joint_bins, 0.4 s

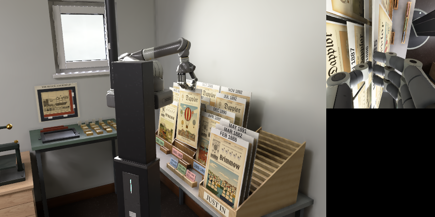R joints -64 87 -113 138 32 118 95, 403 -59 516, 5 -10 -99, -85 51 -10, 0, tips 0 -27 176, 30 -7 166, 0 -7 166, -30 -7 166. Torso joints 990. Base. Camera -1248 -909 820, 82 52 -23, 53 -85 -3

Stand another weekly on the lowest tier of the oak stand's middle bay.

112 147 134 116 135 141 152 0 128 128 128 128 128 128 128 128 128 128 128 128 128 128 128 128
